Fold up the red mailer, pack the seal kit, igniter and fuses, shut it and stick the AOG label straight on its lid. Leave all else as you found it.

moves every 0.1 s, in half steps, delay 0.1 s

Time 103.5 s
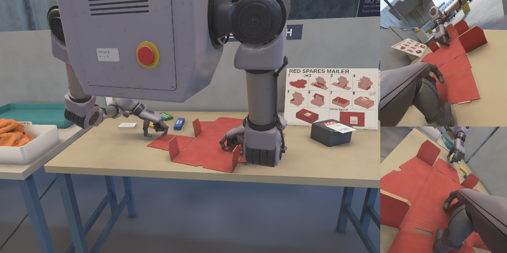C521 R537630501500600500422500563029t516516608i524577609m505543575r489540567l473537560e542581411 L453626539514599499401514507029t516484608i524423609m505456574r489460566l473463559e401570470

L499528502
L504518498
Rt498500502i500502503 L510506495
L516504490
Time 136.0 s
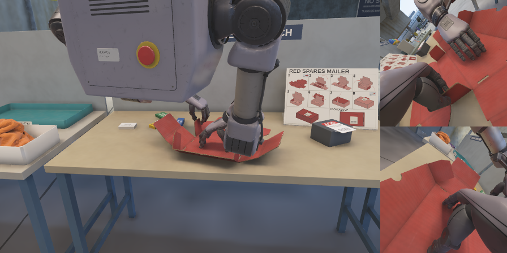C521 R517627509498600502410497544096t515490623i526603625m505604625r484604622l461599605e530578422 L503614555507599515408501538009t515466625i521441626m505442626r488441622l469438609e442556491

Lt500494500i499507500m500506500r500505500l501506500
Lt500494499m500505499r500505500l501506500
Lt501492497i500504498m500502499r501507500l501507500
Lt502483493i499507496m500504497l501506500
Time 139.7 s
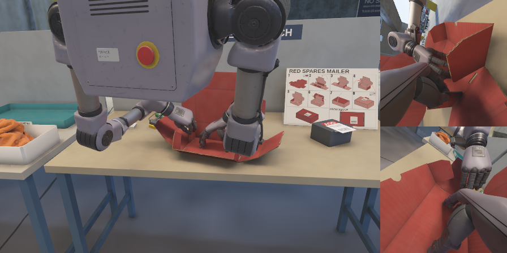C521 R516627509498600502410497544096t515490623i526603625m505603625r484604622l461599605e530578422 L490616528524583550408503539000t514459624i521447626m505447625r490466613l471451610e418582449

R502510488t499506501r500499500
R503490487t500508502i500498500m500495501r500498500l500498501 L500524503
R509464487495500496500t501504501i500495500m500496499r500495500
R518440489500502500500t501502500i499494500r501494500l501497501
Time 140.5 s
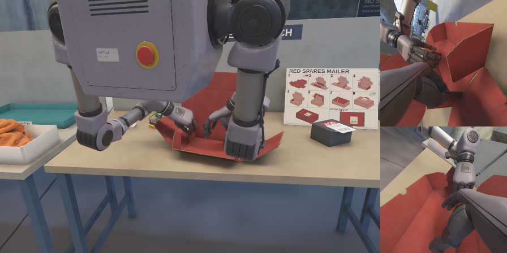C521 R521611503500600504411498546079t515500624i525592625m505595625r485592622l463590609e530579418 L490616528524583550408503539000t514459624i521447626m505446625r490466613l471451610e418582449

R510444454511500493500t500505500m500495500
R507448451511500493500t500505500i500497500m500499500r500497500
R508452447511500493500t500513500i499493500m500496500
R510456442511500493500t500501500i500499500m500499500
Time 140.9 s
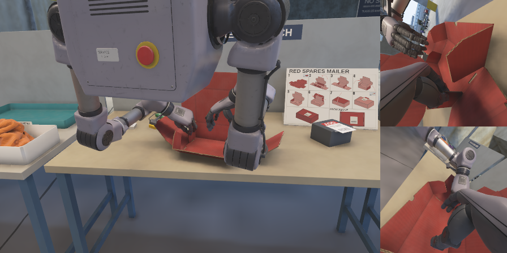C521 R523599494504599513411498545068t515506624i524588625m505589625r485589622l463589609e529582410 L490616528524583550408503539000t514459624i521447626m505446625r490466613l471451610e418582449

R511460438511500493500i500501500
R512468437512500492500t500499500i500499500m500499500r500498500l500499500
R516484440516500490500t500506500i499493500m500495500r500495500l501495500
R518500445519500490500t500511500i499490500m500491500r501492500l502492500
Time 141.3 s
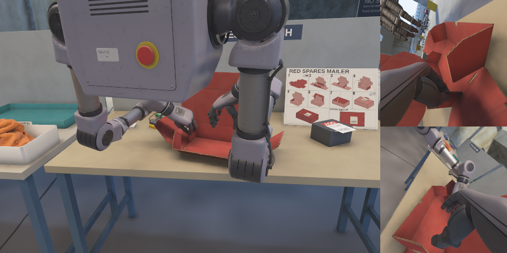C521 R525591482510597522411499546063t515508625i524586625m505587625r486587622l463587609e531584399 L490616528524583550408503539000t514459624i521447626m505446625r490466613l471451610e418582449

R521516447521500491500t500504500i500495500m500489500r501490500l502491500
R522528453522500490500t500503500i500495500m500495500r500495500l501496500
R522536461522500490500t500503500m500496500r500495500l501496500
R519542471522500490500m500501500r500495500l501495500
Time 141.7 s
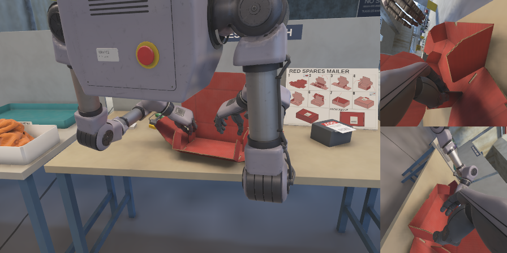C521 R529594472517591537411498545047t515515625i523577626m505577625r486578622l465579610e536585379 L490616528524583550408503539000t514459624i521447626m505446625r490466613l471451610e418582449

R519550490515500492500t500499500m500499500r500499500l500499500
R519558508507500495500t500502500i500497500m500496500r500497500l500498500
R518562526i500499500m500499500l500498500
R514556533t500510498i500495499m500498499
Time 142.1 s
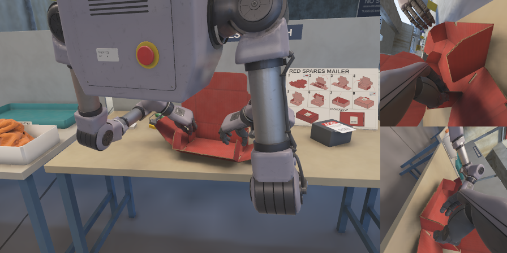C521 R534607472521587545411498545041t515518625i523574626m505575625r487574622l466575610e537583367 L490616528524583550408503539000t514459624i521447626m505446625r490466613l471451610e418582449

R508536525t500501500i500499500m500499500l500499500
Rt500502500i500498500m500499500
Rt500507499i500496500m500497500
Rt500501500i500498500m500498500r500498500l500498500
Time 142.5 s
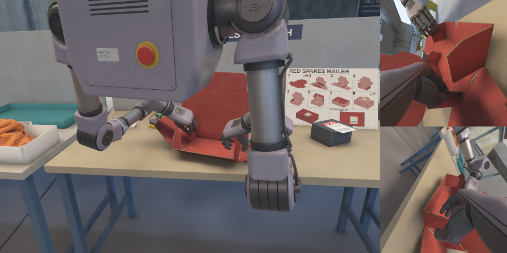C521 R535611476521587545411498545034t515523624i523571625m505574625r487573622l466574610e536583370 L490616528524583550408503539000t514459624i521447626m505446625r490466613l471451610e418582449

Rt500503500i500496500m500496500r500495500l501496500
Rt500501501i500496500m500496500l501496500
Ri500495500m500496500r500495500l501495500
Rt500503500i500495500m500496500r500495500l501495500
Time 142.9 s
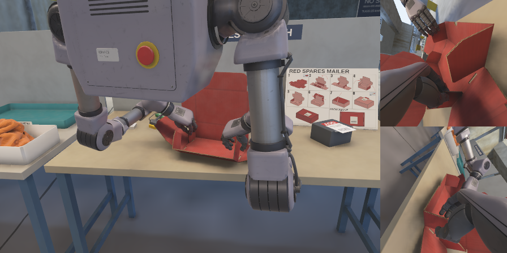C521 R535611476521587545411498545027t515526624i522567625m505569625r487569622l467570610e536583369 L490616528524583550408503539000t514459624i521447626m505446625r490466613l471451610e418582449

Rt500504500i500495500m500496500r500495500l501495500
Rt500504500i500495500m500496500r500495500l501494500
Rt500504500i500495500m500496500r500495500l501494500
Rt500504500i500495500m500496500r500495500l501494500
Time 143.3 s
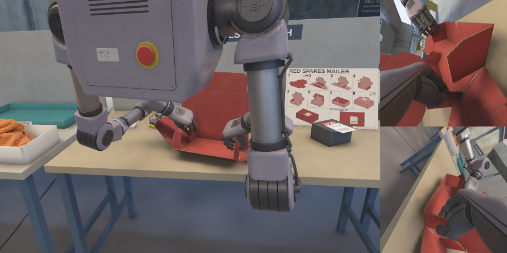C521 R535611476521587545411498545018t515530624i522561625m505565625r488563622l469563610e536583369 L490616528524583550408503539000t514459624i521447626m505446625r490466613l471451610e418582449

Rt500504500i500495500m500496500r500495500l501494500
Rt500504500i500495500m500496500r500495500l501494500
Rt500504500i500495500m500496500r500495500l501494500
Rt500505500i500495500m500495500r500495500
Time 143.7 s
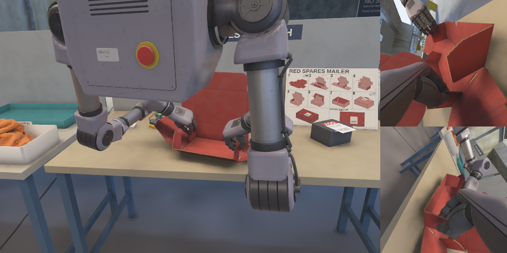C521 R535611476521587545411498545008t515535624i521555626m505560625r488556622l470556610e536583369 L490616528524583550408503539000t514459624i521447626m505446625r490466613l471451610e418582449

Rt500505500m500495500r500495500
Rt500503500m500495500
Rt500500499i500499499m500495500r500499500
Rt500506498i500496499m500500499r500498499l500498500
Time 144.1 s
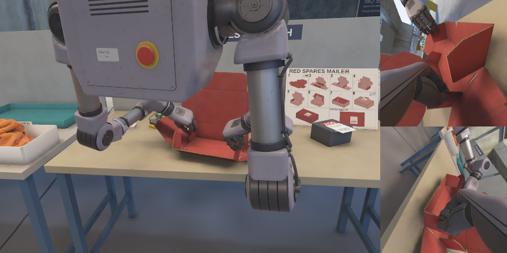C521 R535611476521587545411498545001t515536625i521552626m505553625r489552622l471553610e536583369 L490616528524583550408503539000t514459624i521447626m505446625r490466613l471451610e418582449

Rt501514496i499493498m500499499r500497499l501496500
Rt502521493i499489496m500498498r500497499
Rt503522492i499488495
R502502501m500496498r500495498
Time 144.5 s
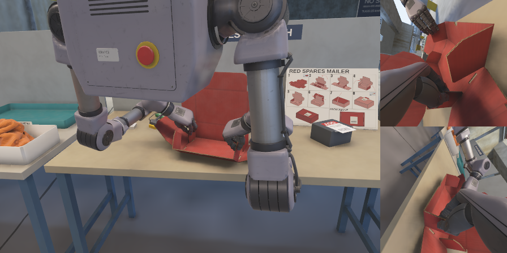C521 R535611476521587545411498545000t515539625i521551626m505553624r489552622l472549610e536583369 L490616528524583550408503539000t514459624i521447626m505446625r490466613l471451610e418582449

R505504510i499487495
R512504520
R514506527
R514508527
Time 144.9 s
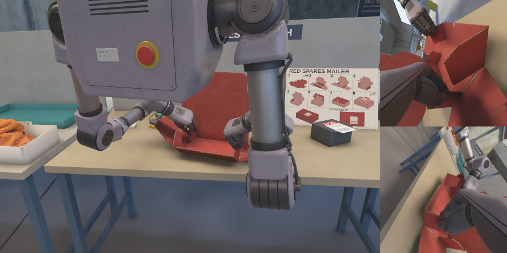C521 R536611478521587545411498545000t515539625i521551626m505552624r489552622l472549610e537583371 L490616528524583550408503539000t514459624i521447626m505446625r490466613l471451610e418582449

R514510527
R515512526
R515514526
R513516524
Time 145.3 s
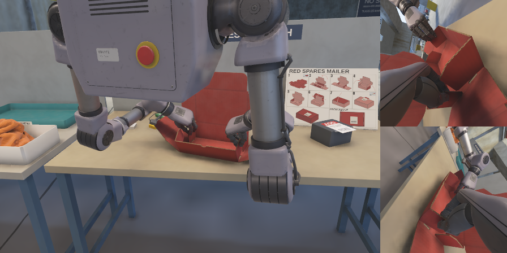C521 R538611484521587545411498545000t514539625i521550626m505552624r489552622l472549610e539584378 L490616528524583550408503539000t514459624i521447626m505446625r490466613l471451610e418582449

R512520523
R513522522
R512522520
R511524518
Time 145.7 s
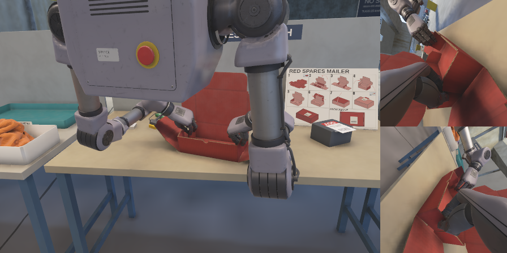C521 R541614489521587545411498545000t514539625i521550626m505552624r489552622l472549610e540584383 L490616528524583550408503539000t514459624i521447626m505446625r490466613l471451610e418582449

R507518511
Rt505522492i499488495m500497499
hold
hold
L497522500506500500500
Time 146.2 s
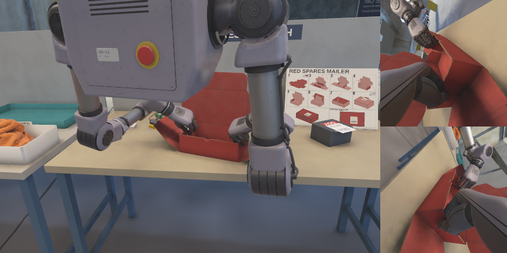C521 R541615490521587545411498545000t514539625i521551626m505552624r489552622l472549610e540584384 L490616528524583550408503539000t514459624i521447626m505446625r490466613l471451610e418582449

L497522497518500494500
L497520495523500491500
L497516495525500489500
Rt506521491r500494497 L498514496526502491500
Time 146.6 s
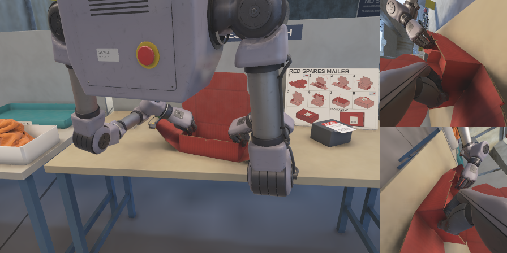C521 R542615490521587545411498545000t514539625i521551626m505552625r489552622l472549610e540585384 L490616528528575560408503539000t514458624i521446626m505445626r490464615l471451610e416583444

L498512496528502489500r499492505
L498510496528502489500
L498508496528500489500t504480491i499512495r500496503
L498506496529500488500
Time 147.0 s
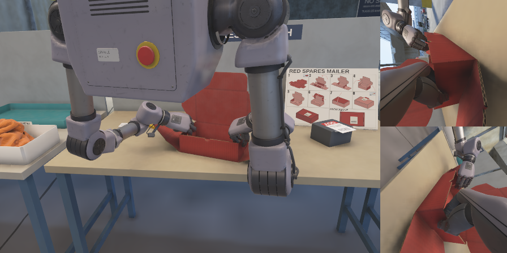C521 R542615490521587545411498545000t515539624i521551626m505552624r489552622l472549610e540585384 L490616528535559573409503541000t514458624i521446626m505445626r490460618l471451610e415584436

L498506496526500488500r500499500
L498504496521500491500
L498504499514498496500
Lt504479491r500494503
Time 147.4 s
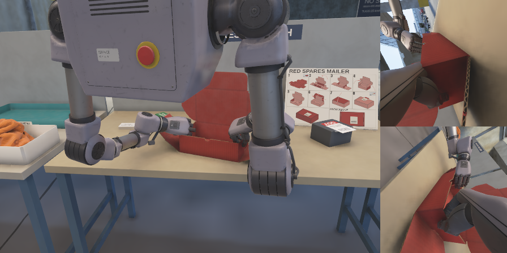C521 R542615490521587545411498545000t515539624i521551626m505552624r489552622l472549610e540584384 L490616528539542582409504541000t514459624i521447626m505445626r490458618l471451610e417585429

hold
hold
R498500499
hold
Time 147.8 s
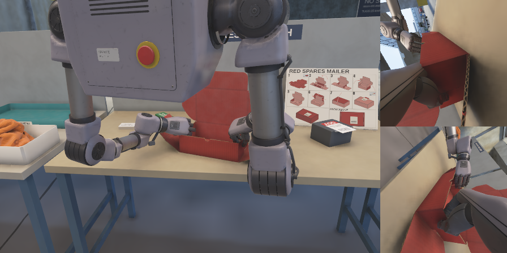C521 R542615490521587545411498545000t515539624i521551626m505552624r489552622l472549610e540584384 L490616528538542583409503541000t514459624i521446626m505445626r489456619l471451610e417585429

L500506497
hold
R498500499
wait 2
R500502500
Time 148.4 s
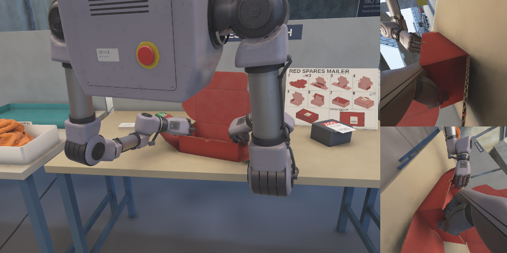C521 R542615490521587545411498545000t515538625i521551626m505552624r489552622l472549610e540585384 L490616528538542583409503540000t514459624i521446626m505445626r489456619l471451610e417585429

hold
Rt503511497i499494498m500498499r500498499
Rt500499500i500499500m500499500r500500501
Ri500501500m500501500r500501500l500501500
hold
Rt500500499i500503501m500502500r500502499l500502500
Ri501506501m500502500r500502500l500502500
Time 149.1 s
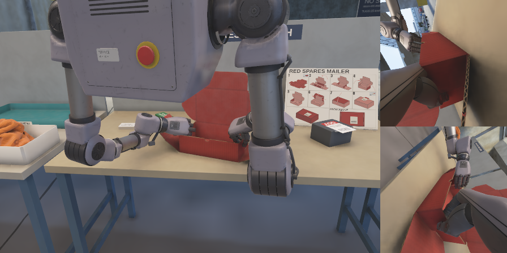C521 R541615490521587545411498545001t514535625i521550626m505553624r489552622l471549610e540584384 L490616528538542583409503540000t514459624i521446626m505445626r489456619l471451610e417585429

Rt501497499i501508500m500505500r500505500l499505500 Lt505480491m500509495r500497502
Rt501492500i501513499m500509501r499508500l497514501
Rt500490500i501512499m500512501r499508499l497515500
Rt500490500i501513499m500512500r499509499l497515500
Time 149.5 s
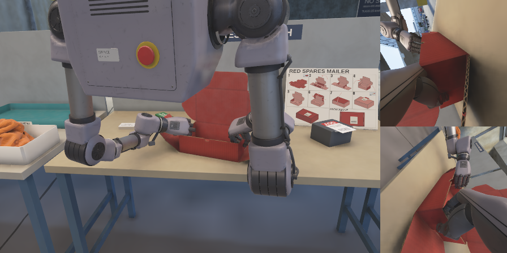C521 R542615490521587545411498545014t515531624i522560626m505560625r488559622l469559610e540585384 L490616528538541583409503540000t514459624i521446626m505445626r489456619l471451610e417585429

Rt500491500i501510500m500511500r499510500
Rr499510501l498508500
Rt500497500m500503500
hold
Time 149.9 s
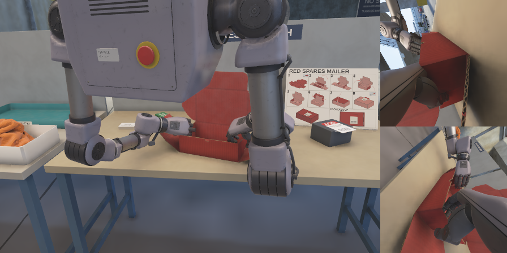C521 R542615490521587545411498545036t515521624i523572625m505572625r487571622l467572610e540584384 L490616528538541583409503541000t514459624i521446626m505445626r490456619l471451610e417585429

R495480488499500502500t500498500i500502500m500502500r500503500l499502499
R485446469493500505500t500496500i500504500m500505500r500505500l499504500
R486426464487498510500l499504500
R498424477480498517500i500503500
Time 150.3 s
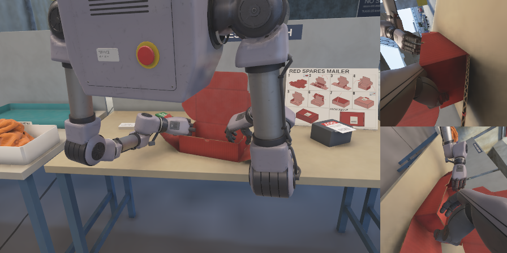C521 R539606485518590541411497545043t515518624i523576625m505576625r487576622l466577610e542584383 L490616528538542583409503540000t514459624i521446626m505445626r490456620l471451610e417585429

R521436497478496523500
R543448511477496530500
R564462520477496533500
R580468523477496533500
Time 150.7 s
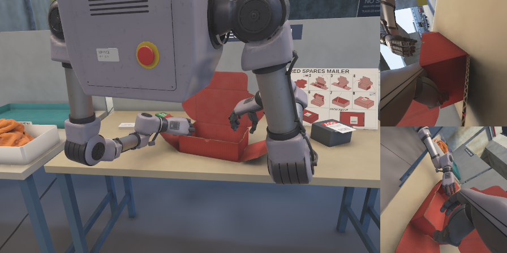C521 R544596485501596528411488544045t515517624i523577625m505577625r487577622l466578610e553582391 L490616528538542583409503540000t514459624i521446626m505445626r490456620l471451610e417585429

R589478518478496532500
R593486508480496530500
R597496493485496524500
R599504474494498513500
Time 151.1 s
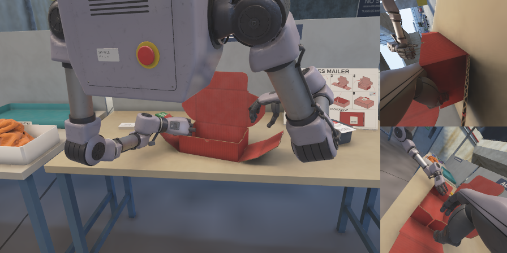C521 R564591488477596513414474544045t515517624i523577625m505577625r487577622l466578610e574571403 L490616528538541583409503541000t514459624i521446626m505445626r490456620l471451610e417585429

R604512457500500506500
R604518449
R594530451502500501500 Lt504480492i499511496m500510495r500498501
R580548455502500504500
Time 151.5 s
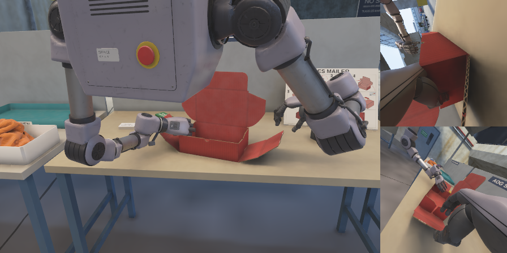C521 R583594480474596513415471543045t515517624i523577625m505577625r487577622l466578610e583566398 L490616528538541583409503541000t514459624i521446626m505445626r490456620l471451610e417585429

R553568469
R521582484
R500576497
R493552502
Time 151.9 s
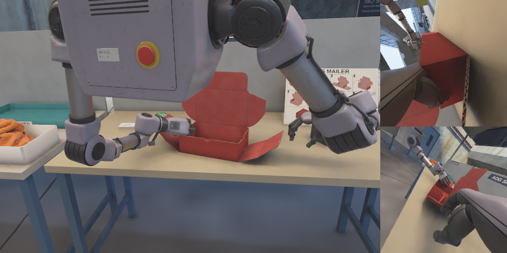C521 R592610474471595514416468543045t515517624i523577625m505577625r487577622l466578610e584565397 L490616528538542583409503541000t514459624i521446626m505446626r490456619l471451610e417585429

R499526502
R500508500
hold
hold
hold
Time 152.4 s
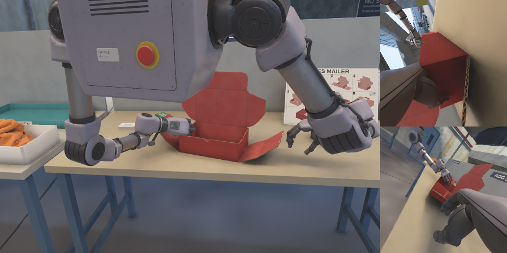C521 R592613475472595514415469543045t515517624i523577625m505577625r487577622l466578610e584565398 L490616528538542583409503541000t514459624i521446626m505446626r490456619l471451610e417585429

R482524511502500504500t500498500i500501500m500501500r500502500l500502500 L501504498504500498500t505476489i499513495m500511494
R463540521505500510500 L501502498507500498500t506467482i499518491m500514492
R455516525508498515500t500496500i500504500m500504500r500504500l499504500 L500502497507500498500t506466481i498519491
R460476519510498516500t500499500i500502500m500501500r500501500l500501500 L500502497t506465481m500515492r500499501l500501500
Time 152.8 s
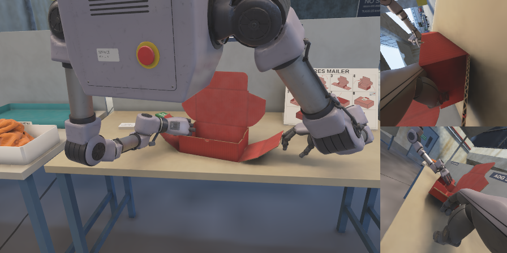C521 R586617478466593517417462542049t515515624i523578625m505579625r486579622l465580610e580567402 L490616528538540583409503540000t514458624i521447626m505446626r489456620l471451610e417585428

R463450516511500518500t500496500i500504500m500504500r500504500l499503500 Lt507466481i498520491
R459444518509500518500t500499500i500501500m500501500r500501500l500501500
R451444521505500512500t500495500i500504500m500505500r500504500l499504500
R448448524t500499500i500501500m500501500r500501500l500501500
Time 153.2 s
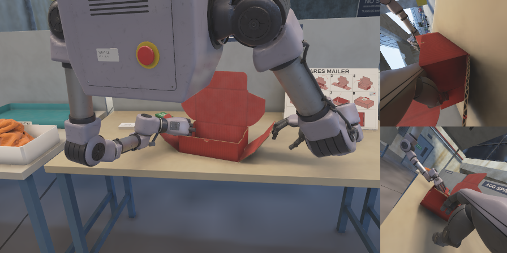C521 R577606483456587522422451539055t515512624i524582626m505582625r486582622l464583610e577569401 L490616528538540583409503540000t514458624i521446626m505446626r490456620l472451610e417585428

R442458525t500496500i500504500m500504500r500504500l499503500
R437466528t500494500i501506500m500507500r499507500l499503500
R432478531t500490500i501510500m500512500r499510500l499505499
R429488531t500499500i500500499m500504500r500500499l500499500
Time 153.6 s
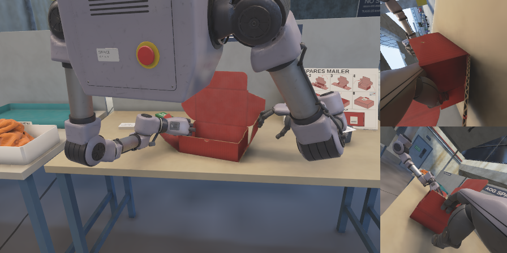C521 R564599488456587522422451539068t515505624i524589626m505589625r485589622l463588609e572573402 L490616528538540583409503540000t514458624i521446626m505446626r490456620l472452610e417585428

R429500531t500499500i500500499m500504500r500500499l500501500
R429512531t500498500i500502500m500504500r500501500l499506498
R433526530502500501500t500493500i501508501m500509500r499507500l498510497 Lm500515491r500500499
R438534526t500499500i500501500m500503500r500501500l499503499
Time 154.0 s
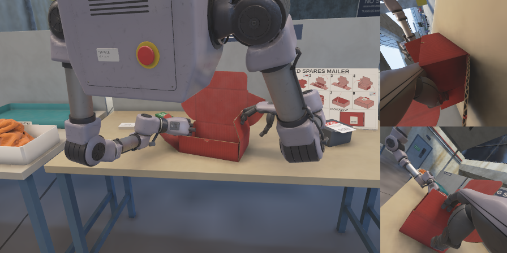C521 R549601495456587522422451539076t515502624i525591626m505594625r485592622l463589609e562576406 L490616528538540583409503540000t514458624i521446626m505446626r490456620l472452610e417585428

R457530516498500499500t500498500i500503500m500503500r500502500l499503499
R477524509497500495500i500501500m500501500 Lr500497503
R488518505496500492500m500499500
R488516505495500490500t500502500i500498500m500498500r500498500l500499500
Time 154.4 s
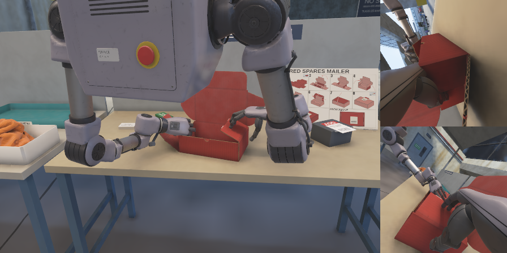C521 R543606498458588521421453539079t515500624i525593626m505595625r485593622l462592608e557578409 L490616528538540584409503540000t514458624i521446626m505446626r490456620l472452610e417585428

R486516504495500490500t500501500i500501500m500499500
R486516504495500490500t501509500i500497500m500498500r500495500l501497501
R486516504496500492500t501522499i499490500m500494500
R488516505495500490500t501526498i499487500m500493500r500497500l501497501
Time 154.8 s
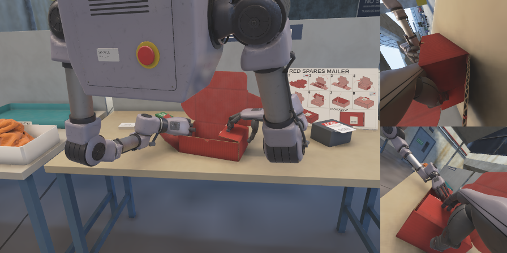C521 R541609499464591518418459541066t515509624i524590626m505592625r485589622l463589609e554578410 L490616528538540584409503540000t514458624i521446626m505446626r490456620l472452610e417585428

R490516502491500482500t502531495i499482499m500488500r500498500l501497501
R493516502488500477500t500495501i500501500m500499501l501497500
R493514502486500473500t500490501i500502500m500499501r500497500
R493514502486500473500t499487501i500499500m500497500r501493500l501495500
